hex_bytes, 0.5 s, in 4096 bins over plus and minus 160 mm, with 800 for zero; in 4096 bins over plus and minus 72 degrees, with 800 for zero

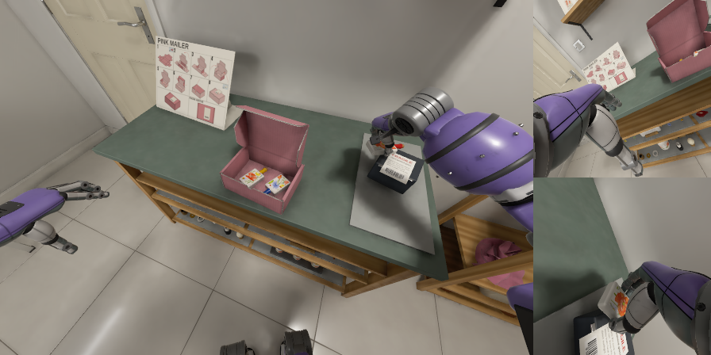R 354 384 429, 41 91 4, -7 -1 100, 47, tips 15 16 124, 21 78 125, 4 79 125, -13 74 122. L -382 363 174, 5 97 26, -18 26 -95, 96, tips 15 12 123, 21 -105 124, 4 -106 125, -12 -107 122. Base. Head -9 52. Camera 1268, 0 78 62, 100 0 0

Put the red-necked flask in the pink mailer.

D8E4895BC7CE805789A97800800800800800800800800800800800800800800800800800800000800800800800800800800800800800800800800800800800800
